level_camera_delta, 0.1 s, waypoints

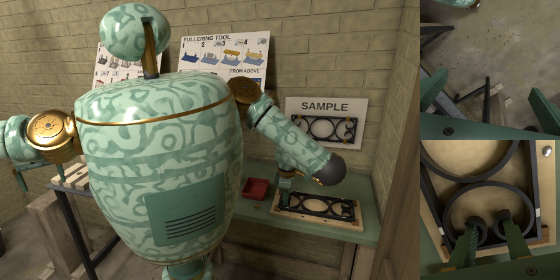R 256 716 911, 2 100 0, -36 1 -93, 34. L -628 481 795, 0 100 0, -93 0 -38, 110. Base. Camera 741, -4 42 91, 100 9 0

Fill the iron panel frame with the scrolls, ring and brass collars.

R500500500500500500500 L500500500 B500500501
